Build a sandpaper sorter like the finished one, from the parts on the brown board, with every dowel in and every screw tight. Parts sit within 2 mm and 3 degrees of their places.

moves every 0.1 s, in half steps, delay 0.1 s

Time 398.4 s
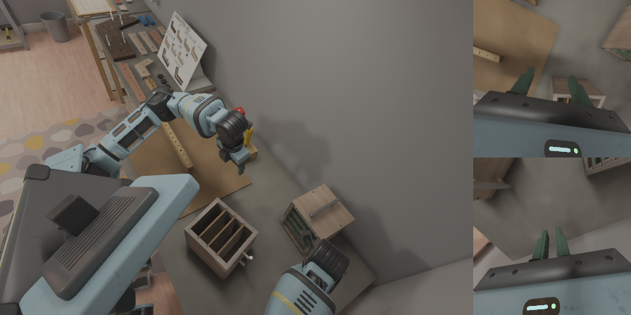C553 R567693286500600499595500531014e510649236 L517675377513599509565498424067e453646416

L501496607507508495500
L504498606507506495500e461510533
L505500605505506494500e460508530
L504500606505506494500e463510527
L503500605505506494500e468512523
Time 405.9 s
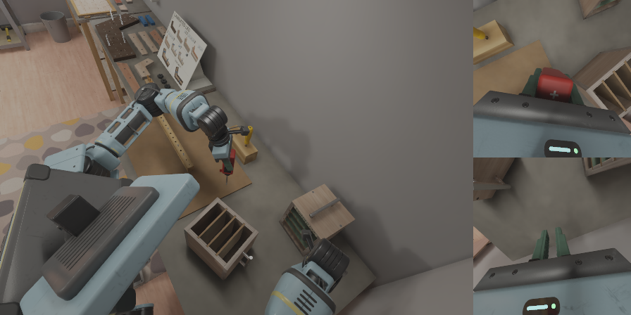C553 R567693289500600499595500532014e510649238 L514681382535594497491500400042e437654430

B487514543
B484519556
B482521562
L499498502 B481520562
B483518555
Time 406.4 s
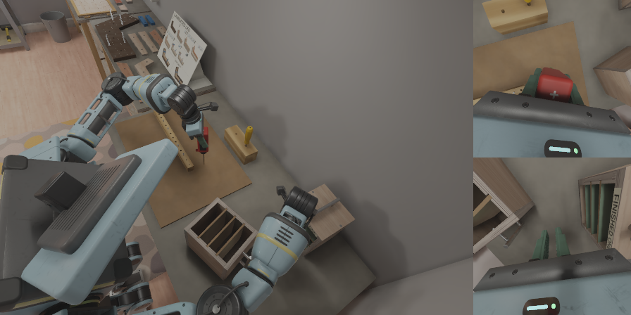C553 R553693331500600499586500551014e508649269 L482681411535594504511500401042e398654442

B487514544
B492509527
hold
hold
R526520465500500500486 L508498493 B500500500
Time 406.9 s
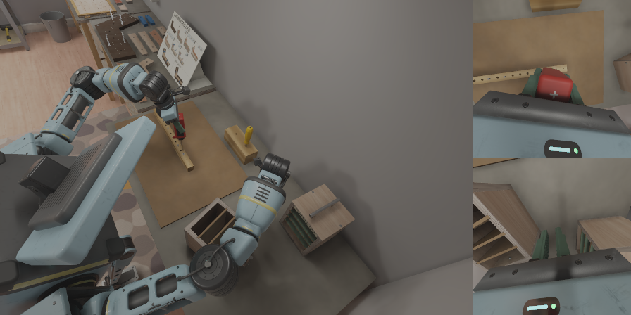C553 R544693348501600499581500558014e504649283 L466681422535594507520500402042e379654445

R546536434 L509498495
R554542420 L505498497
R554540418e517518441
R548540413e513516433 L501498498
R536534408e511514426
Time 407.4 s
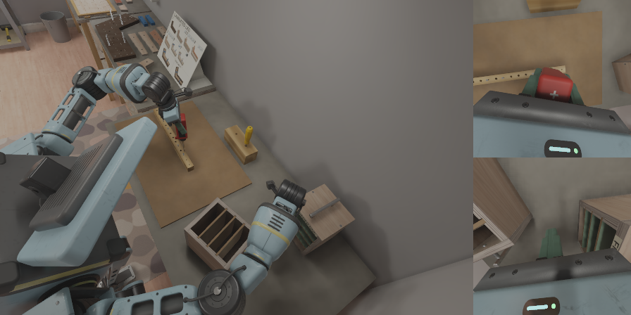C553 R556702329501600499581500558000e509654271 L467681421534594507520500402042e380654445

R524530404
R515524402499504502500
R505518411495518506500
R497514421491536511500
R493510432486550514500e498498480
